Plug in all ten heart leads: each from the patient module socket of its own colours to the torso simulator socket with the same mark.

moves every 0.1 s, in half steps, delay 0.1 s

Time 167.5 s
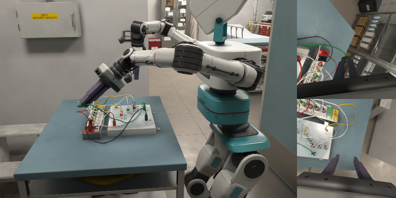C519 R478589610500599512487488598059e525531660 L432588501425564484448428454012e528536452

R479510568478508482500 L506478576449564490500
R485506546491508495500 L506482576449564492500
R492504523 L504488578450564494500e494472538
L504492580450564496500
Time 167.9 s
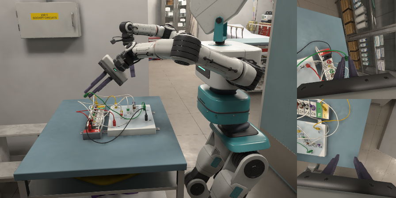C519 R475591621510600500491501600059e528536666 L433584518424565496435425514012e527529460

L505496582448564498500
L507502584448564498500
L505504586450564498500
L505508586449564500500
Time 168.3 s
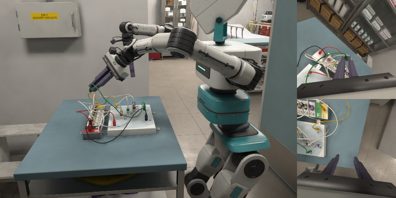C519 R475591621509600501491500600059e528536665 L434584537426567507455444570012e525527470

L507512586449566504500
L509516586451566504500
L507526584451564504500
L505540582453562505500
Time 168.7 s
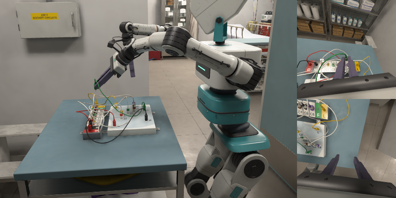C519 R475591621509600501491500600059e528536665 L436588556430570516499477597012e521528482

R500500502 L504566576459550502500
L500588565470534499500
L491596545484518498500
L480588523
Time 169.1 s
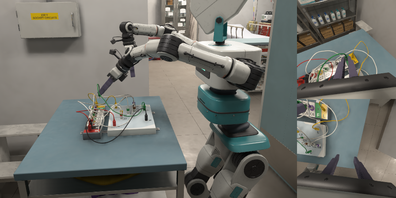C519 R475591622509600501491500600059e528536666 L436606570436575518526500596012e517538496

L471558506
L468526497
L480508497
hold
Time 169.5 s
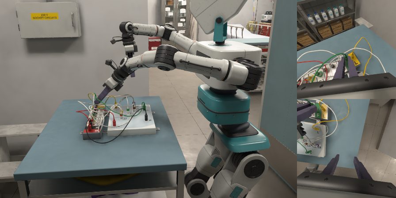C519 R475591622509600501491500600059e528536666 L430614571436575518527499596012e515545499

L498498500
hold
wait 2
L500500500502500500500
L500502500504500501500
